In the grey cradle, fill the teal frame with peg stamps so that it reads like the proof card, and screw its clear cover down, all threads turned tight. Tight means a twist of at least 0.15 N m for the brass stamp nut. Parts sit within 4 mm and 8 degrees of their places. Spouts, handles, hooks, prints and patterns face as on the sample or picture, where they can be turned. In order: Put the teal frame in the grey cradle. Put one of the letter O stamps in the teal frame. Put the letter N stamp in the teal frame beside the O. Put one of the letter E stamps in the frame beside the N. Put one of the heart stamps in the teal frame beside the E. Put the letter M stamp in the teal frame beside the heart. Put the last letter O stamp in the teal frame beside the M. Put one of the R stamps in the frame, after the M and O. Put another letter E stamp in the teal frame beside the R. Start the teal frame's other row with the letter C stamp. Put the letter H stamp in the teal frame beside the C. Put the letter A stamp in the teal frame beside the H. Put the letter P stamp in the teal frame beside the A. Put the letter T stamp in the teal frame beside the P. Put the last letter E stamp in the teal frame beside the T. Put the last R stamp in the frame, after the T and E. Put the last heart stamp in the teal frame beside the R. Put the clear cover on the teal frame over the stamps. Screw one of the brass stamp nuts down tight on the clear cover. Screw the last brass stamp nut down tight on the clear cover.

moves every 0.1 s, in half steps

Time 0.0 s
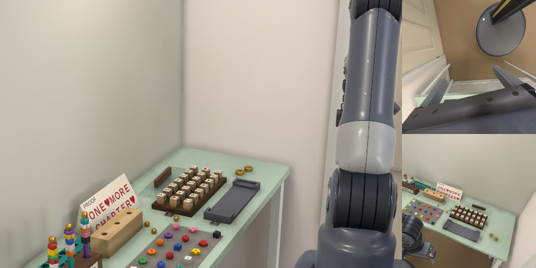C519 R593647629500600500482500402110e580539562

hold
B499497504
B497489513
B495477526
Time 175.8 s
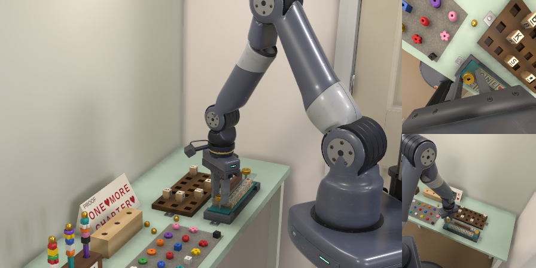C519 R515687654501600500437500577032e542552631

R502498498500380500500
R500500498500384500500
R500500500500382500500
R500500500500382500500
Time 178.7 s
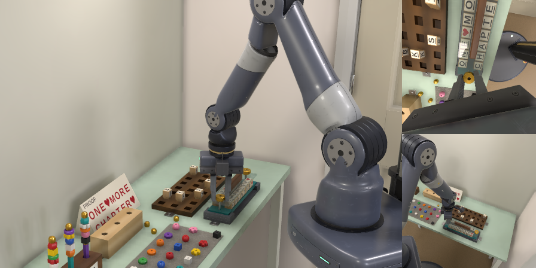C519 R515687654500600500600500493024e542552631

R500500500500620500500
R500500500500618500500
R500500500500618500500
R500500500500620500500
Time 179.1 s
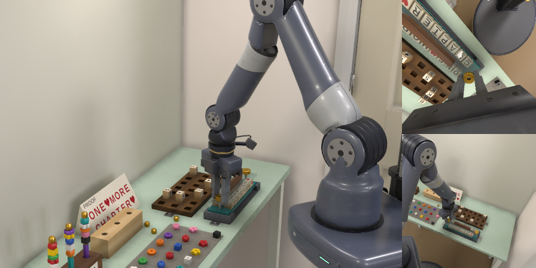C519 R515687654500600500556500417024e542552630

R500500500500618500500
R500500500500618500500
R500500500500620500500
R500500500500616500500
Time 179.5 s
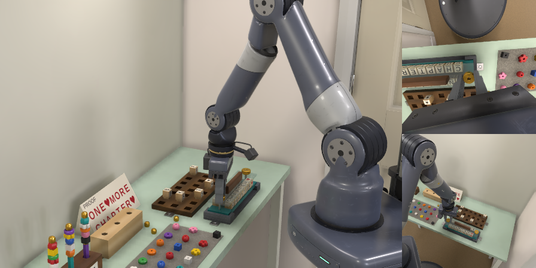C519 R515687654501600500471500404024e542552630

R500500500500618500500
R500500500500618500500
R500500500500620500500
R500500500500618500500
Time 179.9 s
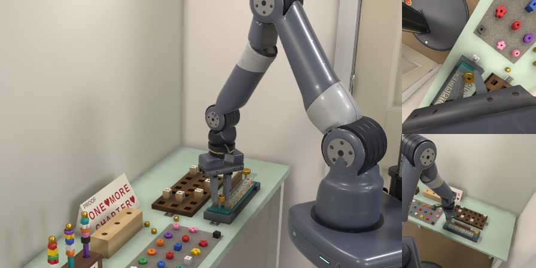C519 R515687654501600500407501463024e542552631

R500500500500618500500
R500500500500618500500
R500500500500618500500
R500500500500618500500
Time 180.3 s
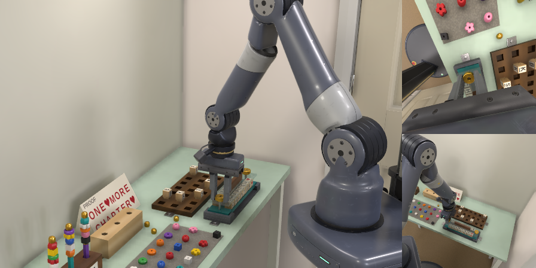C519 R515687654501600500413501550024e542552631

R500500500500620500500
R500500500500618500500
R500500500500620500500
R500500500500620500500
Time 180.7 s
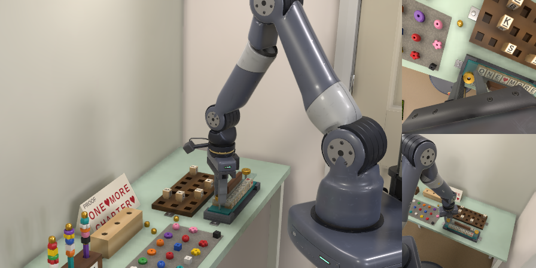C519 R515687654500600500485500599024e542552631

R500500500500620500500
R500500500500610500500
R500500500500568500500
hold
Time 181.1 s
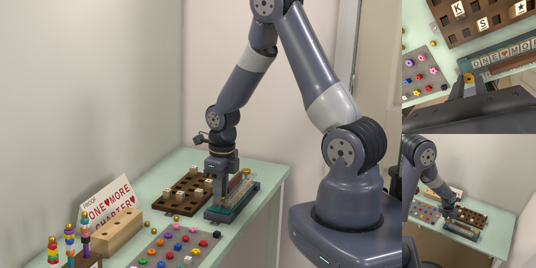C519 R515687654500600500547500588024e542552631

hold
hold
R500500500500500500510
R500500500500500500508
hold
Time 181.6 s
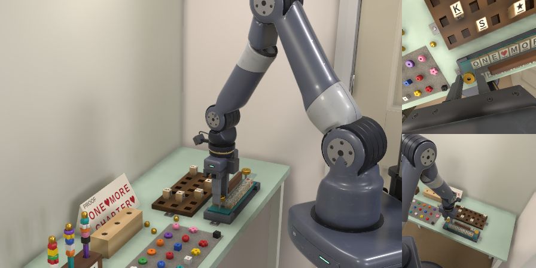C519 R515687654500600500547500588032e542552631

hold
R500498498500474500500
R500498498500426500500
R502500498500392500500
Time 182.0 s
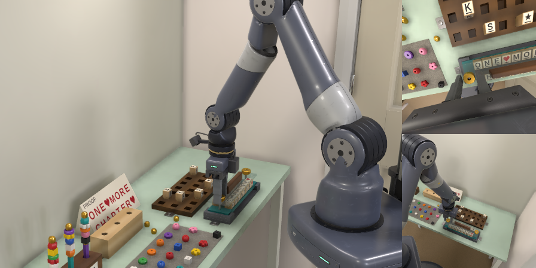C519 R515687654500600500523500597032e542552631

R502500500500382500500
R500500500500382500500
R500498500500380500500
R500498498500382500500
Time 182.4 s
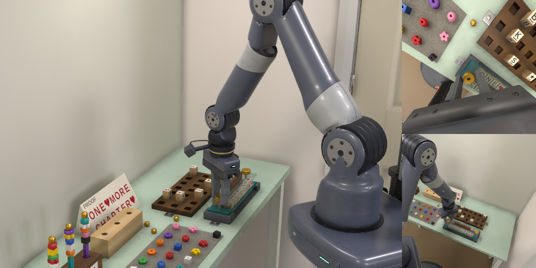C519 R515687654501600500439500579032e542552631

R500500498500380500500
R500500500500382500500
R502500500500380500500
R502498500500384500500
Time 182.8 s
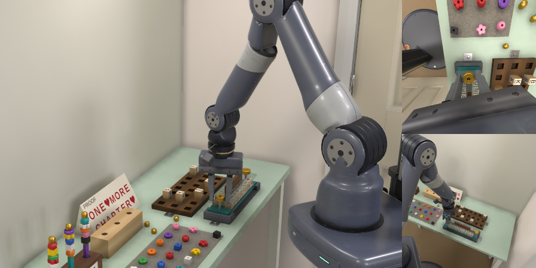C519 R515687654501600500400501502032e542552630

R500498500500382500500
R500500500500382500500
R500500498500380500500
R500500498500382500500
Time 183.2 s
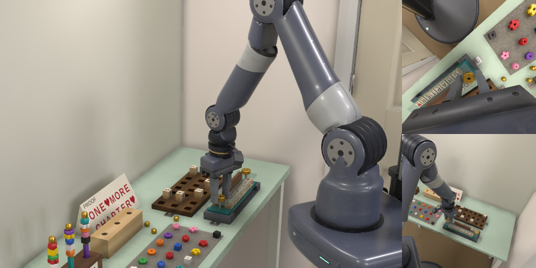C519 R515687654500600500437500423032e542552630

R500500500500382500500
R502500500500382500500
R502498500500382500500
R500498500500382500500
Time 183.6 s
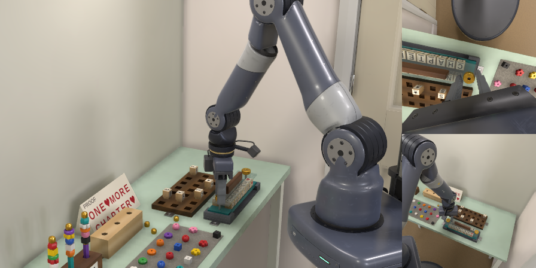C519 R515687654500600500521500402032e542552631

R500500500500382500500
R500500498500380500500
R500500498502382500500
R500498500502384500500
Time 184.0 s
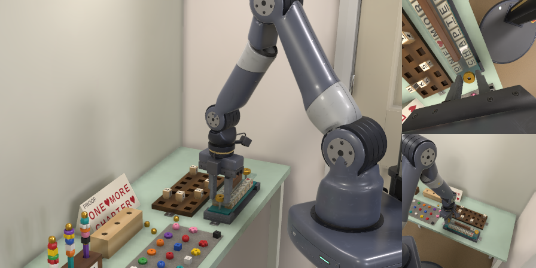C519 R515687654500600500589500455032e542552631

R500498500500380500500
R502500500500384500500
R502500500500384500500
R500500498500408500468
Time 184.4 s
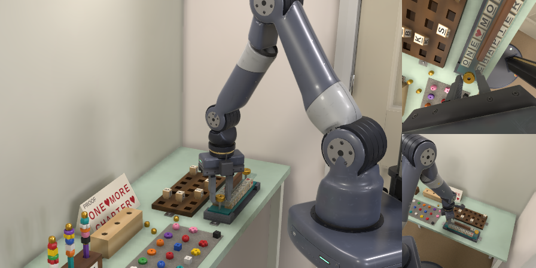C519 R515687654500600500591500542032e542552631

R500500498500456500500
hold
hold
hold
hold
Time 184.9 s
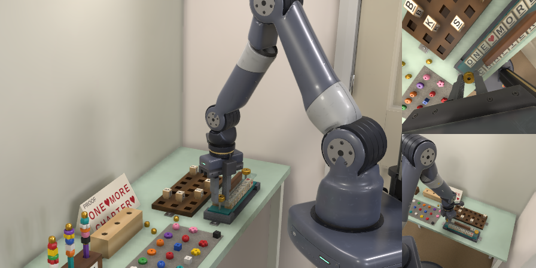C519 R515687653500600500581500559024e542552631

hold
hold
R500498500500550500500
R500500500500600500500
R500500500500616500500
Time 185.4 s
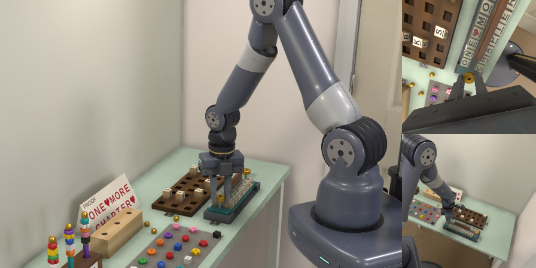C519 R515687653500600500599500514024e542552631

R500498500500618500500
R500498500500618500500
R500500500500618500500
R500500500500616500500
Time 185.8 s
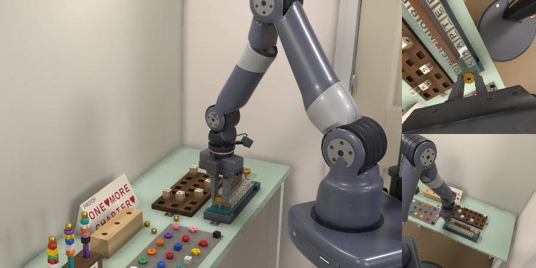C519 R515687653500600500573500432024e542552631

R500500500500616500500
R500500500500618500500
R500500500500620500500
R500500500500620500500
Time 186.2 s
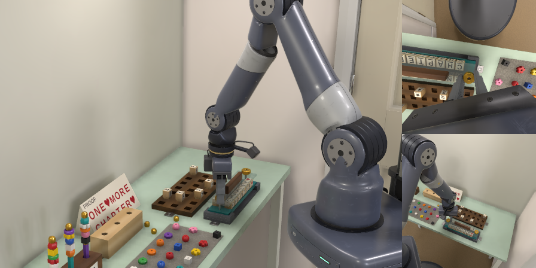C519 R515687653500600500492500400024e542552631

R500498500500618500500
R500498500500618500500
R500500500500618500500
R500500500500618500500
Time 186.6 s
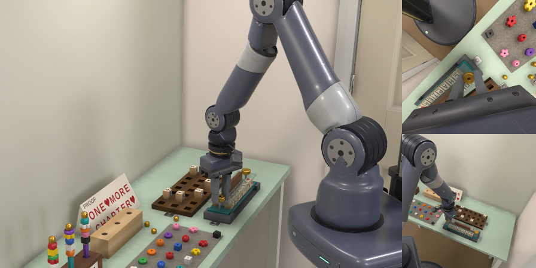C519 R515687653500600500417500444024e542552631

R500500500500616500500
R500500500500618500500
R500498500500618500500
R500498500500618500500
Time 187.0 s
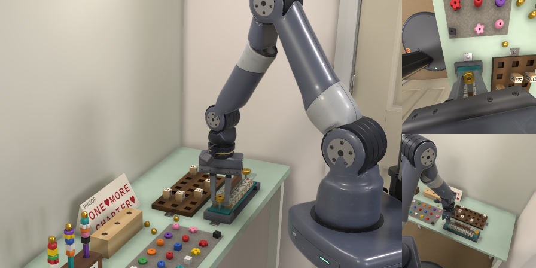C519 R515687653501600500404501529024e542553631

R500500500500620500500
R500500500500620500500
R500500500500620500500
R500500500500618500500
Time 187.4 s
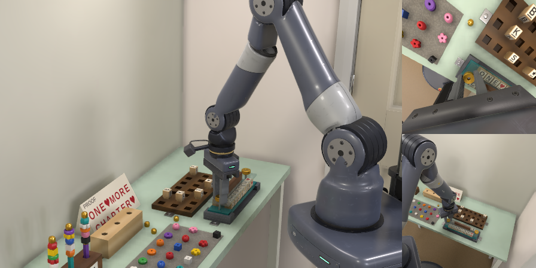C519 R515687654501600500463500593024e541553631

R500500500500616500500
R500500500500620500500
R500500500500610500500
R500498500500568500500
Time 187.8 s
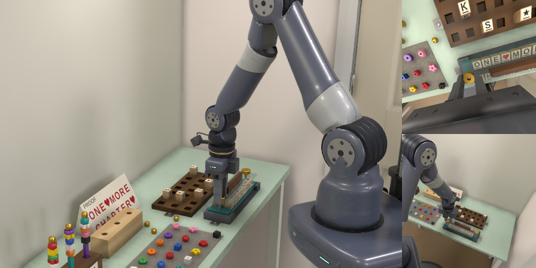C519 R515687654500600500543500590024e541553631

R500498500500524500500
hold
hold
R500498500500500500510
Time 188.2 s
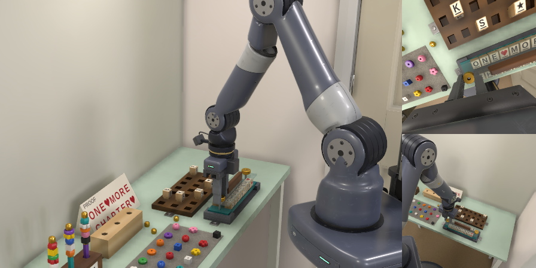C519 R515687654501600500548500588024e541553631

R500498500500500500508
hold
hold
R502500498500490500500
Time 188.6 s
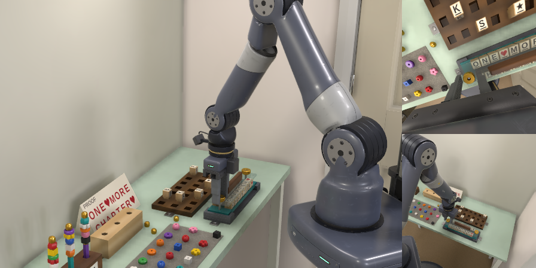C519 R515687654501600500547500588034e542552631

R502500498500450500500
R500500500500406500500
R500500500500384500500
R500500498500382500500
